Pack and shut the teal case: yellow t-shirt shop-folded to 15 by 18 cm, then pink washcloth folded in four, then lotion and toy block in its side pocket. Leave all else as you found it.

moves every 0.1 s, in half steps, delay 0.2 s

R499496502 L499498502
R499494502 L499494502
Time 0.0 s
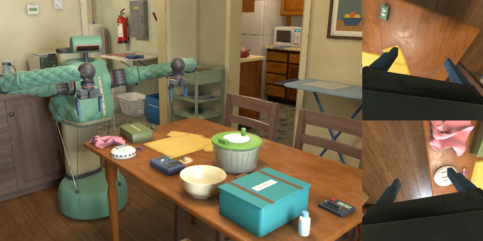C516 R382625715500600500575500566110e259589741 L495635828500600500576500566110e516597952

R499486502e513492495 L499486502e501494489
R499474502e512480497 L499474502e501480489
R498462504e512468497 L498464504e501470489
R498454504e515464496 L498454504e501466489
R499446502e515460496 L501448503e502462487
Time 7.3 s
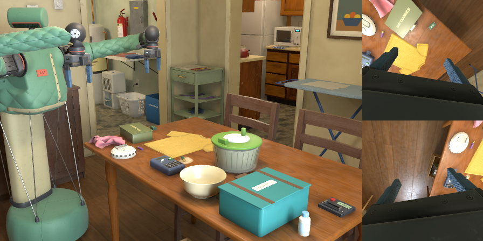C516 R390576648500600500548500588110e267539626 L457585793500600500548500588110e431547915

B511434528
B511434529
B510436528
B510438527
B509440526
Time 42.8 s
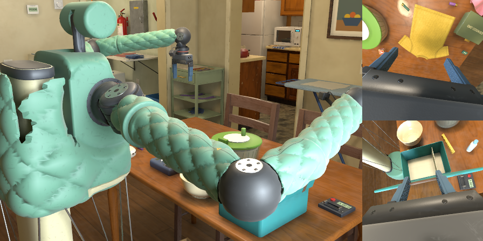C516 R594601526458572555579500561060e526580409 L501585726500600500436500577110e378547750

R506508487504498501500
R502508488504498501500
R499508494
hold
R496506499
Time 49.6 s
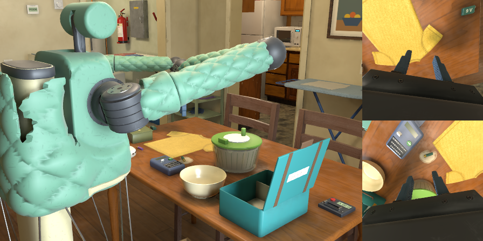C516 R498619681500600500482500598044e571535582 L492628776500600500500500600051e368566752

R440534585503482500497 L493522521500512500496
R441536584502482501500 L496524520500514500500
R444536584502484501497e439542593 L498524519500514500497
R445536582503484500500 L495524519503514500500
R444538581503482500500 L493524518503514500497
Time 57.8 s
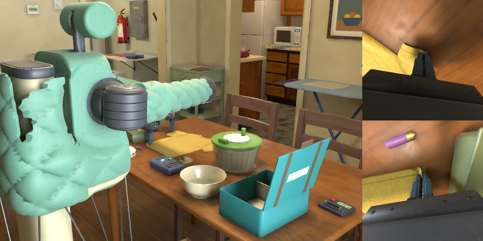C516 R455677741500600500438500579004e521579640 L486674790500600500522500598004e369582751

R501488496 L511464483500470500500
R504488495502500501500 L512468482500470503500e523496501
R502490494503500503500 L514470480500472503500e532494503
R504488493505500504500 L515470476501472506500
R502490491506500505500 L516472474502472507500
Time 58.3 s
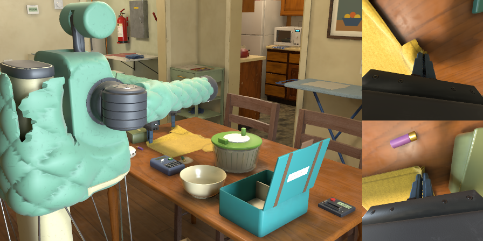C516 R456675740499600501439499579004e523578639 L488665786499600500495500600004e370579751

R505490491508500506500 L516472474502472507500
R505492491509500505500 L519474471502470510500
R503492490509500505500 L520478470502472510500
R505492491508500506500 L523480469504472508500
R505492491509500508500 L521482468504472508500
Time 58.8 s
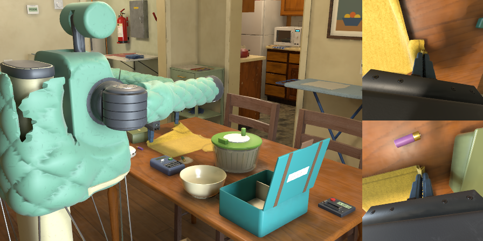C516 R457673738494600508439491578004e529578635 L493659780492600501470497595003e376577752

R503492490509500508500 L522484467505472509500e548494498
R503494490508500506500 L522486467505472509500
R503494490508500506500 L524486465506472508500
R505494491509500508500 L524490465506472508500
R505494491509500508500 L524494465506472508500
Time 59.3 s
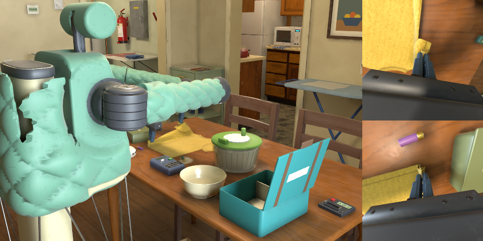C516 R458672736488598515440481577004e536579630 L499656772484599502447489584003e385574752

R503496490508500506500 L524496465506474508500
R506498489508500506500 L524498465506472508500
R505498488508500506500e514516486 L524500465506472508500
R503498490509500508500 L522502467508472509500
R505498491509500508500 L522504467509474508500
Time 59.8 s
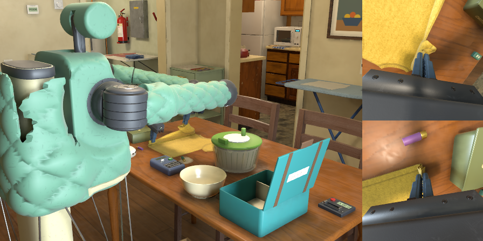C516 R459672734482596522441472576004e542580625 L505656763476597503429480567003e395575751

R503500490509500508500 L521508468509474508500
R505498491509500505500 L521510468509474508500e556508489
R505500491509500505500 L519512471509472508500
R502500491509500508500 L521512471512472507500
R504500493509500508500 L518514476512474507500
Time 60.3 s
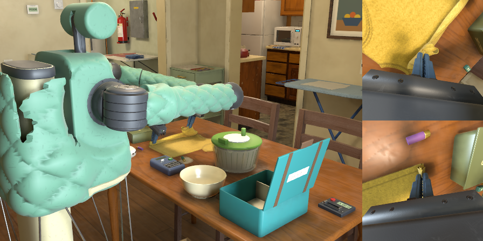C516 R461672732477593529443463573004e547583620 L511659755468595504417470546003e406576749

R504500493508500506500 L516516474512474507500
R501502493508500506500 L513520477512474507500
R501502493508500506500 L513522477512474507500
R504504493509500508500 L510522482512474507500
R502502494509500508500 L510522485513474506500
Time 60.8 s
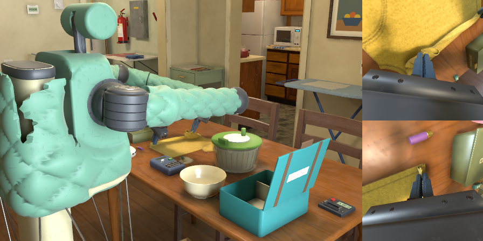C516 R462673731472589536446454570004e551587616 L515665750460592505411460521003e415579746

R499502494511500506500 L509524486515474507500
R499502494509500505500 L506524489515476507500
R501502496508500506500 L503522490513478506500e542520483
R500502497506500505500 L502518494511482506500
R498500499506500505500 L501512496509486505500
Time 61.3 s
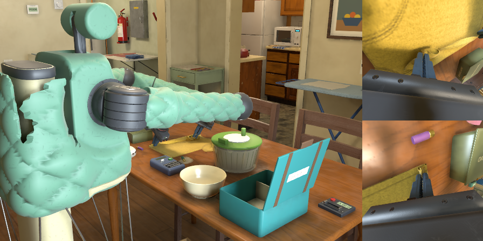C516 R462675730467584542448446566004e554592611 L517672747453588506412453496003e422583743

R498502496 L500510497506490502500
R500498497
hold
hold
hold
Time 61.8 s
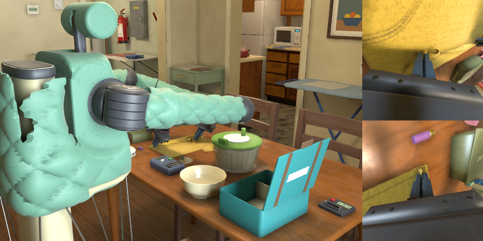C516 R462676731465582545450443565004e555593610 L518674747451587506413452487003e424584742

L500496497502498501500
hold
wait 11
R500496497502500501512 L500496497500500500513
hold
R500494497
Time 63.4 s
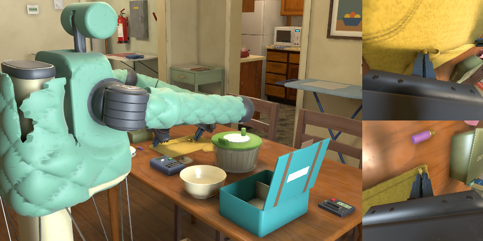C516 R462675731465582545450443565004e555594610 L518674747450587506414451486003e425584742

R498492496 L500494497
hold
R503494490 L505492497
R509496486 L514494496
R514494480 L524492493
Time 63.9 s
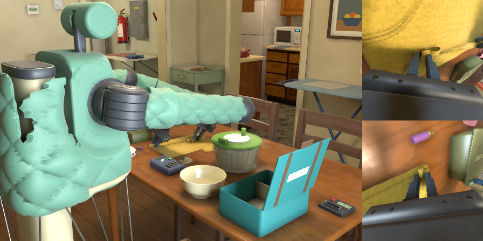C516 R462675730464582545450443565016e556593609 L518674747450587506414451486016e425584742

R515492476500500500504 L528490492500500500504
R519488471 L531482494
R521482468500500500509 L531474494501500498509
R522466467e522478477 L529458493
R526448462500500500503e528468469 L525444495500500500503
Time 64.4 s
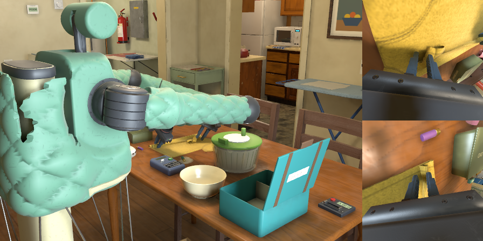C516 R467673724464582545450443565025e560592603 L525671746450587506414451486025e431584740

R530430457 L514432496
R533426454498500499500 L501434496500502500500e511474496
R529440459496504499500 L489448494498506496500
R521462463491508498500 L478466492496510492500
R522472458487514497500 L462478489493516489500
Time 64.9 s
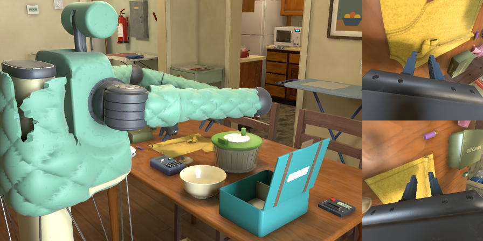C516 R475657714465582545451443566028e569580593 L528656745452587507413453488028e431576740

R529462449483518496500 L453472487493522486500
R533458441480520496500 L449466484493524484500
R535456438480522496500 L450466479491526482500
R534458440480522496500 L451466481491526485500
R534460440480522496500e512454473 L450468482491524485500e436492515
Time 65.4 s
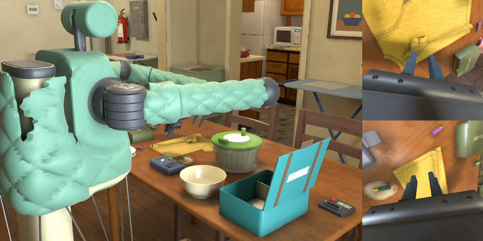C516 R482649701475589537461456581028e574569586 L517650742465593509407464508028e412572747

R533460441480520496500 L449468484490524484500
R533458441480520496500 L449466484490524484500
R533456441480520496500 L450466482491524485500
R534458440480522496500 L451468481491524485500
R531462443481520495500 L454470483491522485500
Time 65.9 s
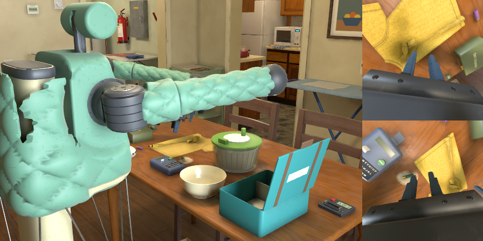C516 R491638686484596525476472593028e577556577 L504642738481598508407479532028e390570751

R524468452485516496500 L462474487492518488500
R519474464487512497500e502480488 L470478489495514491500e463498501
R513482475490508500500e501486493 L479484491497510495500e479496501
R509490486496504499500 L491490492498506496500
R504496493 L497496497498502499500
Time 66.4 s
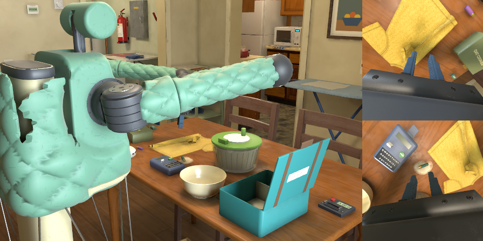C516 R497631676489598514489485598028e579547571 L495636735492600505412491547028e375568752

L500496497
hold
R501496498500502500500 L498496496
R509494505498506499500 L494498492500502500500
R521494512496512499500 L489500485500504500500
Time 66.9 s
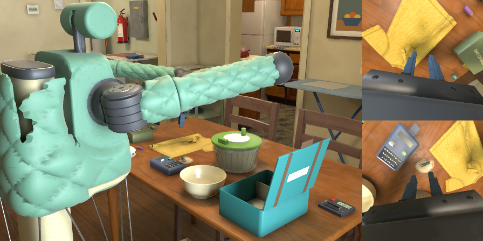C516 R498631675489598514490485598028e578547571 L494636735493600504412492548028e374568752

R533492522496522499500 L482504478500506497500
R541492529494528498500 L480506471498508496500
R544490531493530496500 L477506468497510497500
R546492533493530496500 L477508468497510497500
R544492531494530498500e488498527 L481510469498508496500
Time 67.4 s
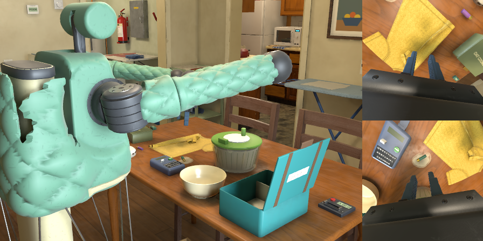C516 R507630682493599510509491599028e577545573 L490638729495600503415494553028e369570752

R545494530494532498500e487496528 L483510468498510496500
R543494530493532496500 L483508470497510497500
R541496529493530496500 L483508470497510497500
R538496529494530498500 L486508473498508496500
R540496527494532498500 L489510473500508497500
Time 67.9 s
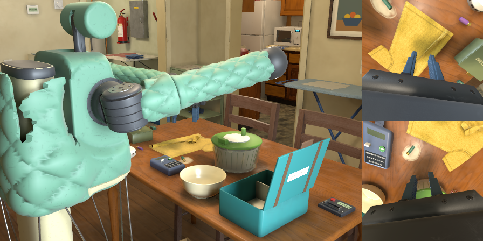C516 R518629691498600504536497593028e575543578 L485641722498600501420498560028e364571751

R535496526494530498500 L490510474498508499500
R535496526494530498500 L492510475498510499500
R535498529497532497500 L493510476498508499500
R535500529498532499500 L493510476500508500500
R536500532500532500500e486512530 L493510476500508500500e511502499
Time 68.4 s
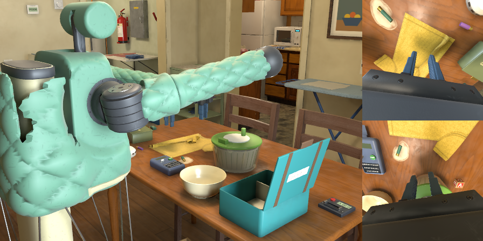C516 R528629699500600499561501579028e572543584 L483645716500600500425500566028e363573751

R536502532503532500500 L496510476500508500500
R534502534501532498500 L498508477500506500500
R534504534501532498500 L499510476500506500500
R532504534501530498500 L501510477500508500500
R530506530500530500500 L501512477500508500500
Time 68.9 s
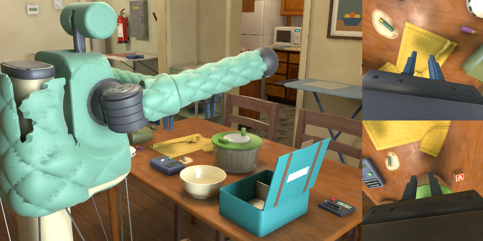C516 R537630708500600499581501558028e569544589 L482648711500600500429500571028e364574751

R527508527500532500500 L502512476500508500500
R525508526501532498500 L502514476500508500500
R522510521501532498500 L503514477500508500500
R517512517501532498500 L503516477500506500500
R513514513500532500500 L506516477500506500500
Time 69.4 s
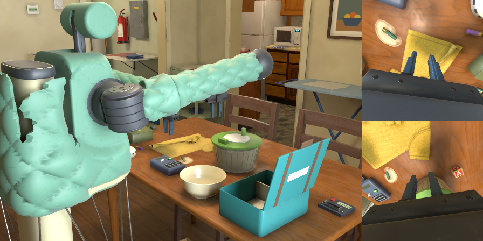C516 R545633716500600499595500532028e567547594 L483652706500600500435500576028e367576752

R506516508500530500500 L509518476500508500500
R504528501501520498500e491524521 L512522473
R504544495501508498500e493532518 L513526472
R504566493e495548519 L514530470
R504584493e495562519 L517534470
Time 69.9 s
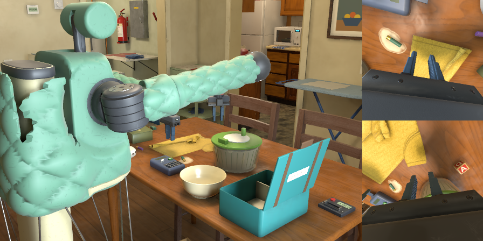C516 R547640718500600499599500512028e565550597 L485658700500600500439500579028e373579752

R502584494502500501500e493562521 L513534477
R501578493502500501496 L508532484501500498495
R501566493 L502526491
R499560494501500498493 L499524494500500500497
R501548496 L500520497
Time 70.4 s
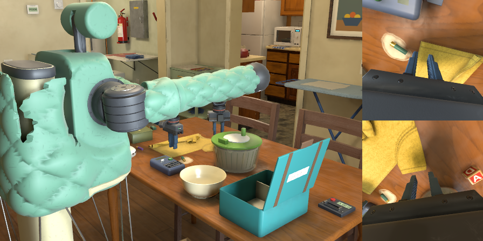C516 R547662717499600500599501512024e566562599 L488668695500600500439500579023e379584751

R501538496 L500516497
R501528496500500500500 L500510497e508506499
R500516497 L500506497e508504499
R500506497 Le508502499
hold
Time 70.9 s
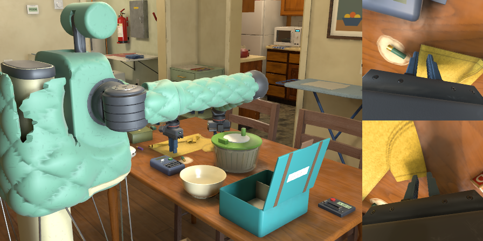C516 R548672717500600500599500512021e565567600 L488672695500600500439500579020e380586751

hold
hold
R500504497 L500504497
R501510498 L500510497
R501516498 L500516497
R501518498 L500518500
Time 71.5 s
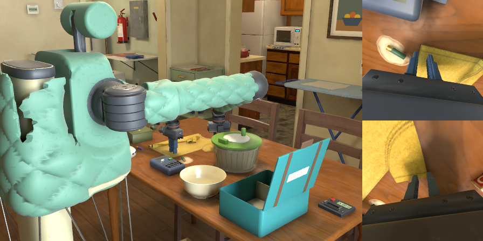C516 R548673717500600500599500512021e565569601 L488673695500600500439500579020e380586751

R500516497 L498518499
R500512497 L500514497
R500508497 L500508497
R500504497500500500497 L500504497
R500502497 L500504497
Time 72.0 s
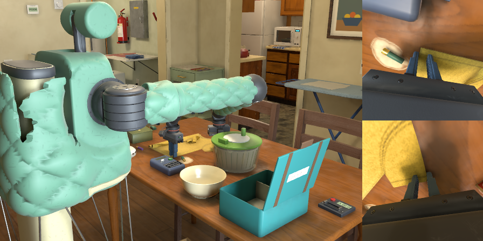C516 R548678717500600500599500512021e564571601 L488678695500600500439500579020e380589751

R500504497 L500504497500500500497
hold
hold
hold
hold
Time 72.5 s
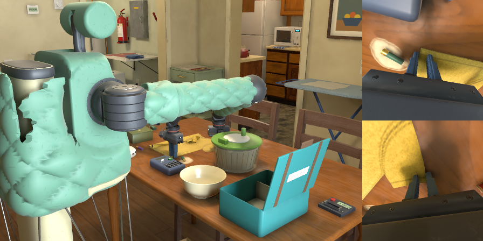C516 R548678717500600500599500512018e564572601 L488678695500600501438499579018e381589750

R497502497500500500497 L498504499498500499497
R495502496500500500504 L496504502498500499504
R493502496 L495504503
R491502495501500498496 L495504503500500500496
R491502495 L495504503
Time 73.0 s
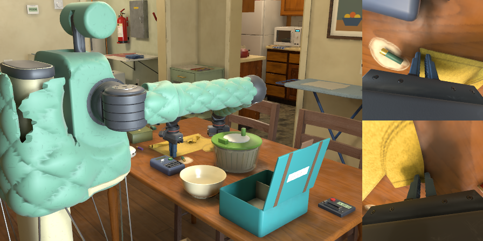C516 R547678717499600499599501512012e564572601 L488678696500600500439500579011e380589751

R494502495500500500497 L496504502500500500497
R495502496
hold
hold
hold
R497502497500500500504
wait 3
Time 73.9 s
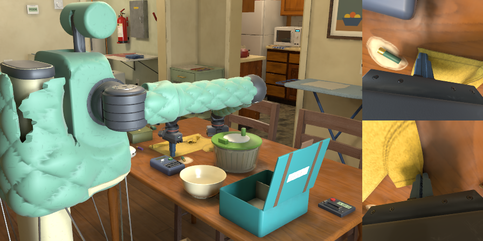C516 R546678717500600499599500512004e564572602 L487678696500600500439500579000e379589751

hold
hold
L497496497
L497488497500500500527
L500484497
L503484497
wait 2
L500502497
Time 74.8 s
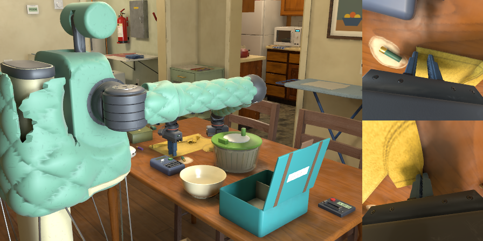C516 R546678717500600499599500512004e564571602 L487676696500600500439500579027e378588751

L498506499
L498508499
L501508498e514502499
L500508497
L500504497
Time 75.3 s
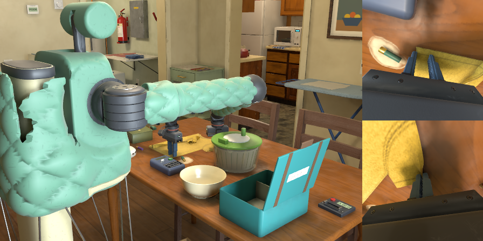C516 R546678717500600499599500512004e564571602 L487678696500600500439500579027e379588751

L500504497
hold
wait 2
L498504499500500500495
L496504502
L496504502500500500493
